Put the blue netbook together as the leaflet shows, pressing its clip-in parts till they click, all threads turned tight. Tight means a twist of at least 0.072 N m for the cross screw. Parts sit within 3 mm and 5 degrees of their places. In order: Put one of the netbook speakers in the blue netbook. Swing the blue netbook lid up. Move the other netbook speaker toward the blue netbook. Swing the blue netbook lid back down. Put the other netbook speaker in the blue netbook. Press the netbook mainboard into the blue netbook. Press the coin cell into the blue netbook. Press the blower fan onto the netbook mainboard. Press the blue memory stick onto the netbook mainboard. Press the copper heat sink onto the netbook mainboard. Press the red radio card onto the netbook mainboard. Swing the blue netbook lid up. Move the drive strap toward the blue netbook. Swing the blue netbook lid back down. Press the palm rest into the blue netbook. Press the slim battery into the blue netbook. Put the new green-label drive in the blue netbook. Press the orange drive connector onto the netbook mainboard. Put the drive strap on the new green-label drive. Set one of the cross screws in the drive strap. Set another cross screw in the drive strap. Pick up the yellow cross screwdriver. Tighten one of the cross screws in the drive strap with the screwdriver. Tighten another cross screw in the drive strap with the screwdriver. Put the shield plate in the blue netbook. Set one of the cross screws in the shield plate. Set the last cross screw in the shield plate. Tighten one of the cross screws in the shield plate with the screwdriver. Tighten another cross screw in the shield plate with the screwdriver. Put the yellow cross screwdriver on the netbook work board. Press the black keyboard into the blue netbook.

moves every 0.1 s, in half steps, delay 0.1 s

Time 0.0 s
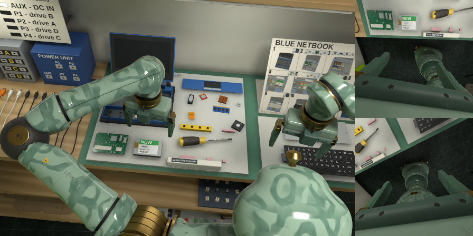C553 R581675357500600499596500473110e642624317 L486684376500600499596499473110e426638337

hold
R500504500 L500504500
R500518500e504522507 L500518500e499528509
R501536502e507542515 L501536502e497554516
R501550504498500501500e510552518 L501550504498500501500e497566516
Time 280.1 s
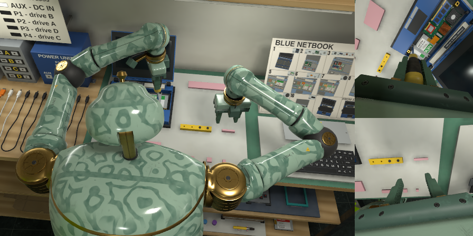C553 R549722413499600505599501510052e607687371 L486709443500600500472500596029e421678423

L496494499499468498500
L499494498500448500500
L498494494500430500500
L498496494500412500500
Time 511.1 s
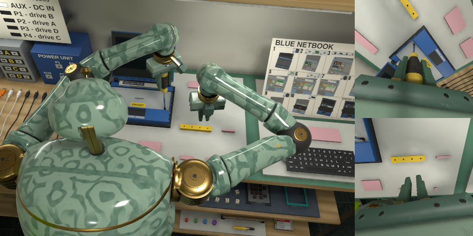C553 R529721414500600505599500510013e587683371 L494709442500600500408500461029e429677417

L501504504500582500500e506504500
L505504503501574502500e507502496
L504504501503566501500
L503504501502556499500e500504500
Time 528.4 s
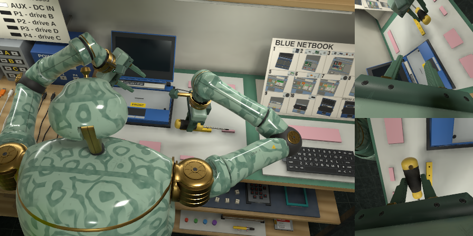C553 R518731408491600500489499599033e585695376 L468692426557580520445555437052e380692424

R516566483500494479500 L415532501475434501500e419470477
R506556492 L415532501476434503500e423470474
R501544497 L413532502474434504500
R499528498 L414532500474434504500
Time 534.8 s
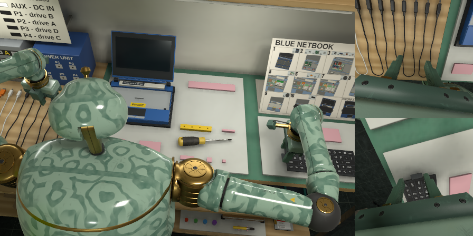C553 R601738390500600500508500600046e591683318 L394721425501600505597500475052e330679389

hold
R500500500
R501508502
R501516504
R500526506500498500500
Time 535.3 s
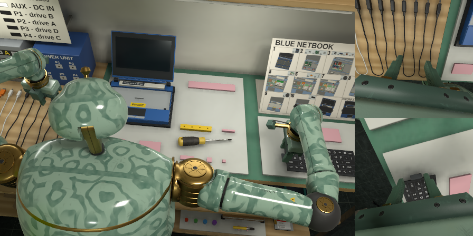C553 R601739391500600500508500600046e591683319 L394721425501600505597500475052e330679389

R500534506
R501530504
R503520501
R504510499
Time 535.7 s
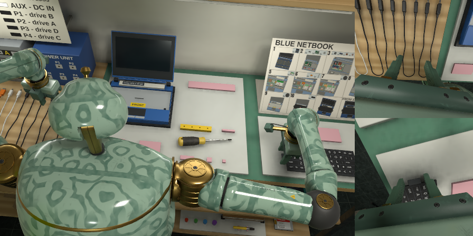C553 R601746392500600500507500600046e592684320 L394721425501600505597500475052e330679389

R504504499
R504500499
R504498499
hold
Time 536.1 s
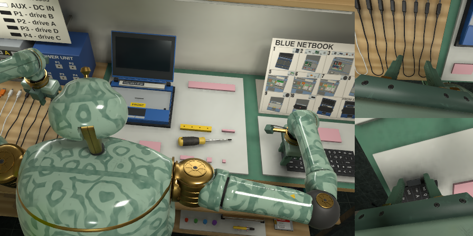C553 R602747392500600500507500600046e592684320 L394721425501600505597500475052e330679389

hold
hold
R500500500500500500460
R500500500500500500460
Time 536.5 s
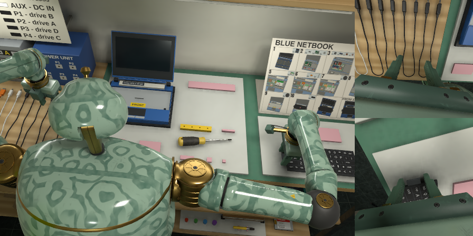C553 R602747392500600500507500600032e592684320 L394721425501600505597500475052e330679389

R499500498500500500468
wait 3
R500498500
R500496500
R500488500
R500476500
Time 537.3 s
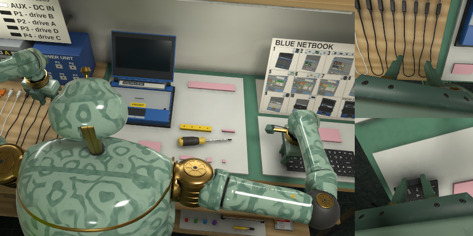C553 R602747392500600500507500600031e592684320 L394721425501600505597500475052e330679389

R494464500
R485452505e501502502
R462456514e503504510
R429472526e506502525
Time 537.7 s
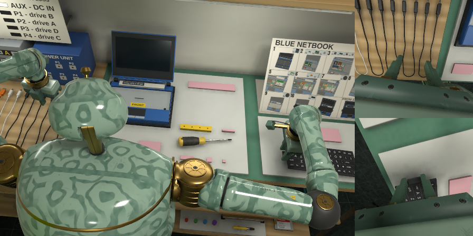C553 R601740392500600500507500600032e592684320 L394721425501600505597500475052e330679389

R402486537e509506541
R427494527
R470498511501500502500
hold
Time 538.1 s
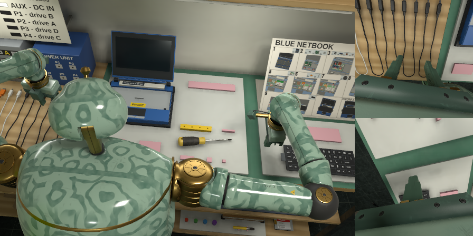C553 R585736398501600500507500600000e593685326 L394721425501600505597500475052e330679389

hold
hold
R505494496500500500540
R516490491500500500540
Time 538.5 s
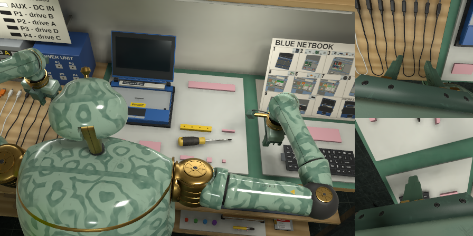C553 R585736398500600500507500600000e593685326 L394721425501600505597500475052e330679389

R538490482500502500540
R557494476
R559508473
R548520479
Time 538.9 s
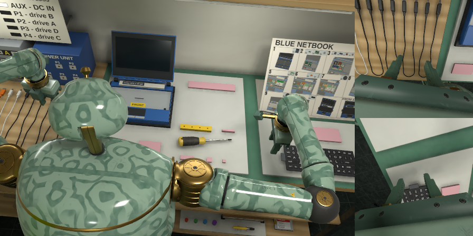C553 R594734395500600500508500600047e592683322 L394721425501600505597500475052e330679389

R527522487
R509518495
R499510498
hold
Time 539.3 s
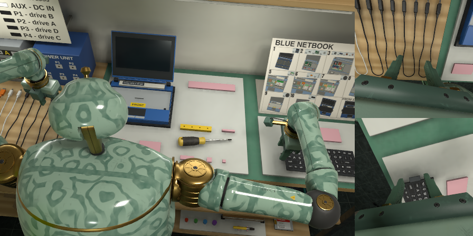C553 R598738392500600500508500600047e592683320 L394721425501600505597500475052e330679389

hold
R500498500
R500500500
R502506499
R506516498
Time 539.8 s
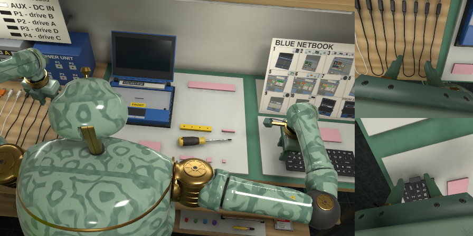C553 R598740392500600500508500600047e592683320 L394721425501600505597500475052e330679389

R510526499
R510530499
R508526500
R504520499
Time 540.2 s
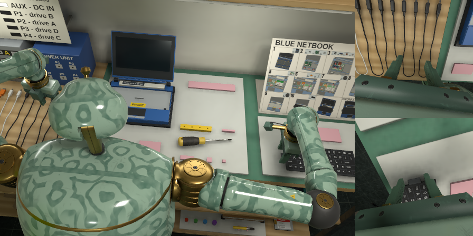C553 R600745392500600500508500600047e592684321 L394721425501600505597500475052e330679389

R504510499
R504504499
R504500499
R504500499
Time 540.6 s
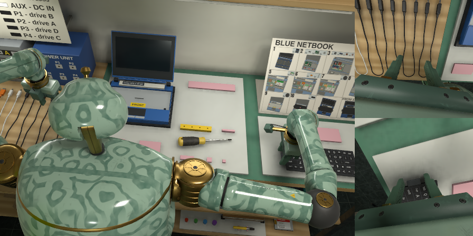C553 R601747392500600500508500600047e592684321 L394721425501600505597500475052e330679389

hold
hold
hold
R499498498500500500460
R499498498500500500460
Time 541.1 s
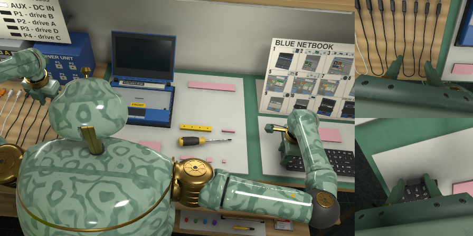C553 R601747392500600500508500600047e592684321 L394721425501600505597500475052e330679389

R499498498500500500460
R500500500
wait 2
R499498498
R499496498
R500488500
R500476500e500504500
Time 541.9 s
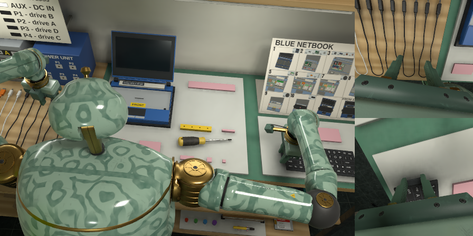C553 R601747392500600500508500600031e592684321 L394721425501600505597500475052e330679389

R494464502e500502500
R487452504e501500502
R462456514
R429470526
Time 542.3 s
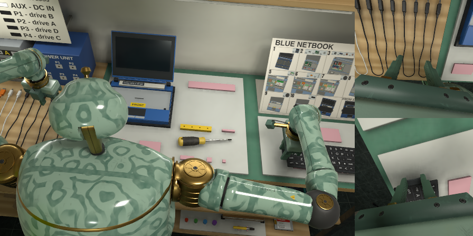C553 R600740393500600500508500600031e592684321 L394721425501600505597500475052e330679389

R403486539
R388494543
R378498546
R376500547
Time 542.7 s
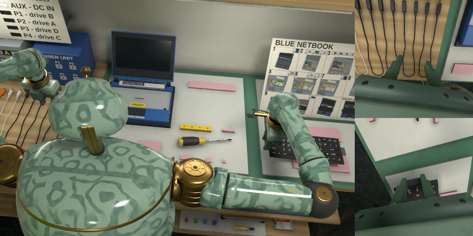C553 R578736401500600500509500600031e594686333 L394721425501600505597500475052e330679389

R376500547
R376500547
R379500548e484526616
R379498548
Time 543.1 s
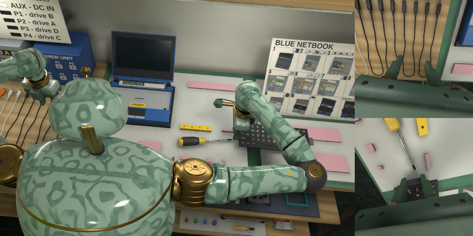C553 R552736411500600500508500600031e593693356 L394721425501600505597500475052e330679389

R378498546
R378498544
R378498546
R378498546
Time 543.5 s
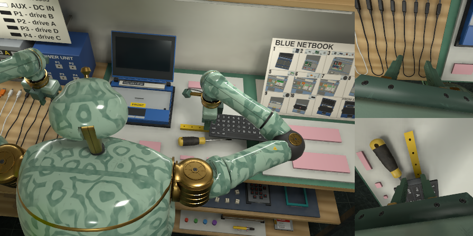C553 R530736420501600500508500600031e585695376 L394721425501600505597500475052e330679389

R376500547
R378500546
R379498548e400502583
R379498548
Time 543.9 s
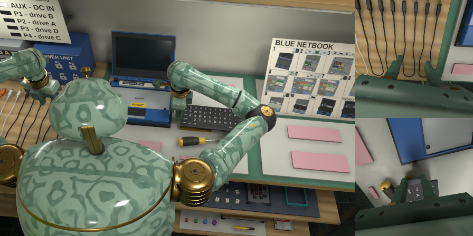C553 R504736430501600499508501600031e568694398 L394721425501600505597500475052e330679389

R378500546
R378500546
R381500548e381502543
R379498548e376506532
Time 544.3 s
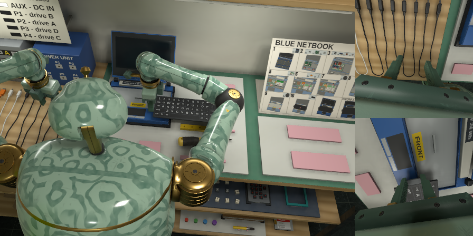C553 R478736440501600499508501600031e544693412 L394721425501600505597500475052e330679389

R379500548
R381500548503500501500
R386502546
R392504544503500501500
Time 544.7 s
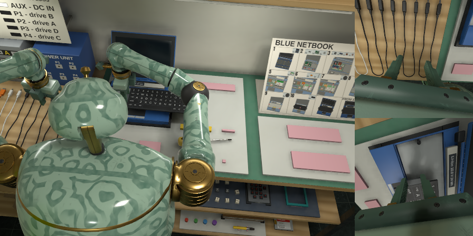C553 R450736451501600499507501600031e508693417 L394721425501600505597500475052e330679389

R416506534
R448508522
R478506511
R495504506
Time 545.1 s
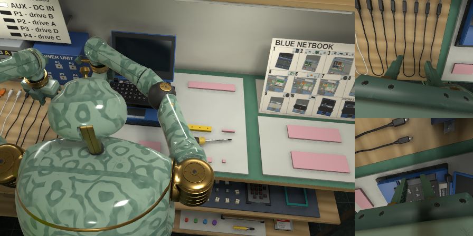C553 R434737457500600499507501600031e492692413 L394721425501600505597500475052e330679389

hold
hold
hold
hold
R502498499499500498500
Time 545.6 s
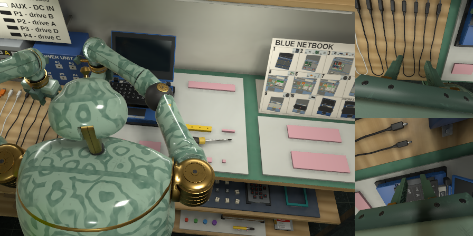C553 R434738457500600500508500600031e490692413 L394721425501600505597500475052e330679389

R504498499
hold
hold
hold
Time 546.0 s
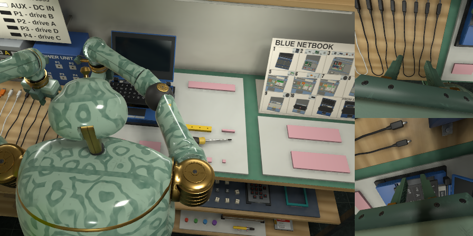C553 R434738457500600500508500600031e490692413 L394721425501600505597500475052e330679389

hold
R499500498501498497500
R499502498
R499506498
R502508499499500498500
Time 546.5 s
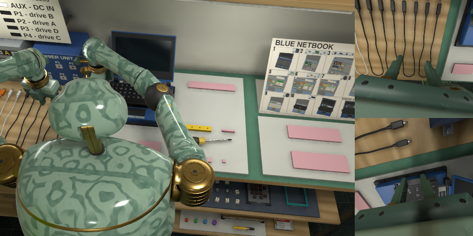C553 R434739457501600500507500600031e490692413 L394721425501600505597500475052e330679389

R502508499
R502508499
R502510499
R502510499
